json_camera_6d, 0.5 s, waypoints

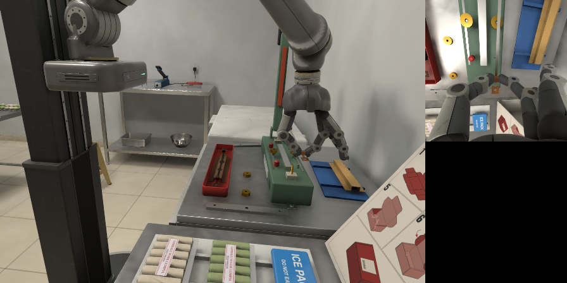R 242 20 705, 8 92 38, 99 -2 -15, 4, tips 0 -15 174, 30 103 173, 0 13 177, -30 95 176. Base. Camera 366, 3 -95 -32
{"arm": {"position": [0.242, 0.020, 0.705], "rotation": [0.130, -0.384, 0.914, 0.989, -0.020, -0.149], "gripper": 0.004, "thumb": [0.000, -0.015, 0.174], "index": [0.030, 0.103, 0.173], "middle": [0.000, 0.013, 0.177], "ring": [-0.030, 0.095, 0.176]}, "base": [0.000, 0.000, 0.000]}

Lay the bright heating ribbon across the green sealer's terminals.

{"arm": {"position": [0.214, 0.028, 0.711], "rotation": [0.113, -0.387, 0.915, 0.991, -0.018, -0.130], "gripper": 0.000, "thumb": [0.000, 0.018, 0.155], "index": [0.030, 0.109, 0.169], "middle": [0.000, -0.037, 0.141], "ring": [-0.030, 0.094, 0.176]}, "base": [0.000, 0.000, 0.000]}
